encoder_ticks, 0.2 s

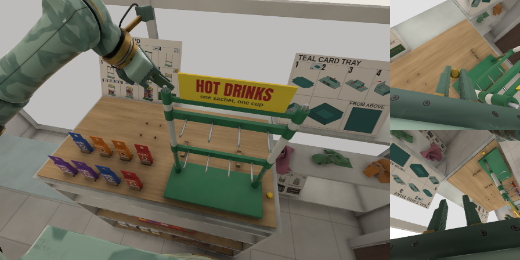R joints 114 68 -71 86 -122 135 -83, 444 -405 513, 28 31 -91, -84 53 -7, 30. L joints 63 50 -43 122 107 -100 43, 465 165 346, 41 -45 -79, -75 -67 -2, 17. Torso joints 440. Base. Head 12 50. Camera 111 16 613, 63 13 -77, 21 -98 0
3349,2826,1236,3021,656,3584,1107,30,2770,2620,1560,3435,3261,915,2536,17,440,0,0,2048,2184,2616

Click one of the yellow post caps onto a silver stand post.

3350,2826,1236,3021,656,3584,1107,30,2853,2637,1572,3455,3417,884,2513,0,440,0,0,2048,2184,2616
